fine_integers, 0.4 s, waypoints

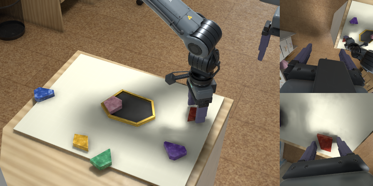R 344 -188 34, 0 0 -100, -79 -61 0, 66. L 389 15 340, 0 0 -100, 0 -100 0, 94. Camera 1213 38 955, -65 -31 -69, -44 90 0
34444,-18848,3382,28220,-13796,-20,6642,38927,1461,33988,-31407,-12,8,9400

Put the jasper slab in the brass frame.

34416,-18842,3413,28232,-13812,0,3342,38966,1530,33957,-31411,-19,5,9400
